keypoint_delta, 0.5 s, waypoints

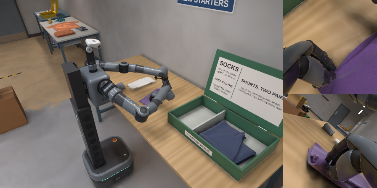R 35 1041 1415, -30 91 29, -64 -42 64, 3, tips 15 42 121, 25 61 125, 6 61 125, -13 56 121. L 147 1043 1545, -29 91 29, -65 -41 64, 1, tips 17 -41 122, 25 -59 125, 6 -58 125, -13 -55 121. Base. Camera 1076, -3 56 83, 100 6 0

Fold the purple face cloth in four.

R500499502505505491495499502t502492502i500499499m500500499r499504500 L500500500494496506507504492t500508501i500498500m500498500r499494500 B500500500
